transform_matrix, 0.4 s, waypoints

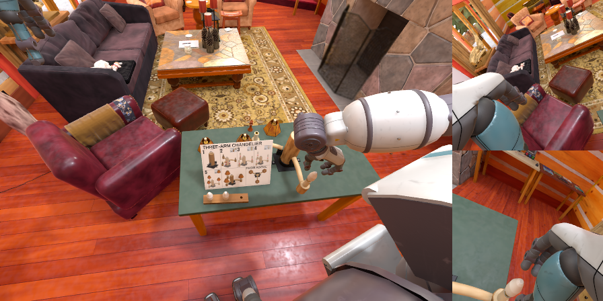R 304 -493 917, 5 -1 -100, -53 -85 -2, 41, tips 21 27 153, 34 89 154, 9 89 154. L 686 166 1337, 0 0 -100, -100 0 0, 119, tips 22 14 152, 30 -130 154, 6 -130 154. Base. Camera 127 -31 1512, 54 -25 -81, -42 -91 0
right matrix: 0.845 -0.532 0.047 0.304 -0.532 -0.846 -0.011 -0.493 0.045 -0.016 -0.999 0.917; gripper: 0.041; thumb: 0.021 0.027 0.153; index: 0.034 0.089 0.154; middle: 0.009 0.089 0.154
left matrix: -0.001 -1.000 0.004 0.686 -1.000 0.001 -0.001 0.166 0.001 -0.004 -1.000 1.337; gripper: 0.119; thumb: 0.022 0.014 0.152; index: 0.030 -0.130 0.154; middle: 0.006 -0.130 0.154
base: 0.000 0.000 0.000

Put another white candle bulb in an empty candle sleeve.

right matrix: 0.820 -0.572 0.034 0.337 -0.572 -0.820 -0.011 -0.405 0.034 -0.010 -0.999 0.946; gripper: 0.043; thumb: 0.022 0.026 0.153; middle: 0.009 0.090 0.154
left matrix: -0.001 -1.000 0.003 0.687 -1.000 0.001 -0.001 0.166 0.001 -0.003 -1.000 1.336
